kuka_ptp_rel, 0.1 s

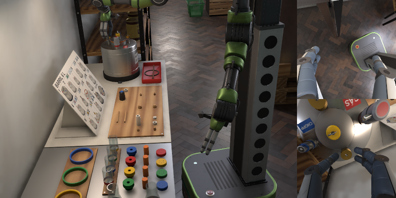R joints 24 31 64 -35 -97 -87, 576 -496 253, 4 7 -100, 51 86 8, 37, tips 0 -27 145, 12 27 147, -12 27 147. L joints 58 -5 64 15 -107 -8, 240 339 12, 21 -27 -94, -52 -84 12, 126, tips 0 75 145, 12 -74 147, -12 -74 147. Torso joints 817. Base. Camera 670 1498 868, -14 -87 -47, -98 19 -6

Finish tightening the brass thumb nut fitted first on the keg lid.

R: PTP_REL {A1 0.45, A2 -1.69, A3 2.68, A4 2.68, A5 5.30, A6 -10.19}
R: GRIP(37.1)
